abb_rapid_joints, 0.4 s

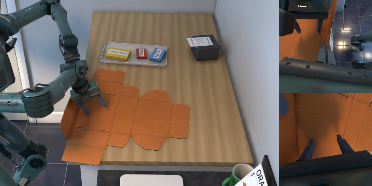R joints 107 20 -111 105 -100 64 -14, 480 -21 28, 36 9 -93, 90 21 37, 66. L joints 92 55 -98 126 -90 42 -34, 402 62 54, 20 -65 -74, -93 11 -35, 4. Torso joints 357. Base. Camera 627 -1321 1187, 2 77 -64, 100 0 3
T_ROB_R: MoveAbsJ [106.7,20.1,-111.1,105.0,-100.5,64.4,-14.2], vmax, fine, tool0;
T_ROB_R: g_MoveTo 66.2;
T_ROB_L: MoveAbsJ [92.3,54.9,-97.9,125.7,-90.3,41.8,-34.0], vmax, fine, tool0;
T_ROB_L: g_MoveTo 3.7;
Set_torso [357.0];
Set_base [0.0,0.0,0.0];

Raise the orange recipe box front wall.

T_ROB_R: MoveAbsJ [106.9,25.9,-106.4,102.6,-88.1,64.3,-12.6], vmax, fine, tool0;
T_ROB_R: g_MoveTo 69.7;
T_ROB_L: MoveAbsJ [89.5,38.9,-92.0,90.6,-51.4,69.9,-45.6], vmax, fine, tool0;
T_ROB_L: g_MoveTo 0.0;
Set_torso [355.0];
Set_base [0.1,0.0,0.0];
